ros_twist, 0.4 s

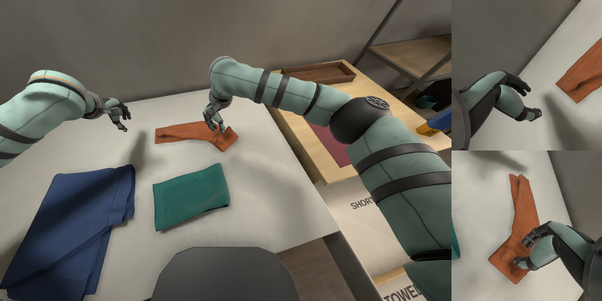R 559 29 829, -23 -27 -94, 62 70 -35, 30, tips 13 18 104, 18 61 105, 3 61 105. L 554 327 867, 0 0 -100, -98 -19 0, 40, tips 13 -13 105, 18 -66 106, 3 -66 105. Base. Head 0 42. Camera 213 2 1233, 54 0 -84, 0 -100 0

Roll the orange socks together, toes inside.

right_twist: {linear: {x: -0.022, y: -0.025, z: 0.051}, angular: {x: 0.26, y: -0.23, z: 0.04}}
right_gripper: {position: 0.030}
right_thumb: {thumb_x: 0.000, thumb_y: 0.000, thumb_z: 0.000}
right_index: {index_x: 0.000, index_y: 0.000, index_z: 0.000}
right_middle: {middle_x: 0.000, middle_y: 0.000, middle_z: 0.000}
left_twist: {linear: {x: 0.000, y: 0.000, z: 0.000}, angular: {x: 0.00, y: 0.00, z: 0.00}}
left_gripper: {position: 0.040}
left_thumb: {thumb_x: 0.000, thumb_y: 0.000, thumb_z: 0.000}
left_index: {index_x: 0.000, index_y: 0.000, index_z: 0.000}
left_middle: {middle_x: 0.000, middle_y: 0.000, middle_z: 0.000}
cmd_vel: {linear: {x: 0.000, y: 0.000}, angular: {z: 0.000}}
head: {pan: 0.00, tilt: 0.00}
